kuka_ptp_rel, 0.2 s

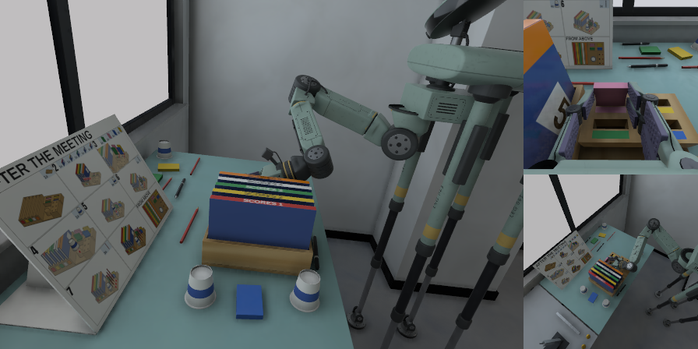R joints 24 108 -103 130 -144 89 114, 734 233 864, 88 3 -47, 3 -100 -1, 50. Torso joints 584. Base. Camera 651 995 1269, 2 -91 -41, -99 -7 10

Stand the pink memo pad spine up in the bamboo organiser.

PTP_REL {A1 -0.11, A2 -0.29, A3 -0.44, A4 -0.04, A5 -0.54, A6 0.03, A7 0.22}
GRIP(65.1)
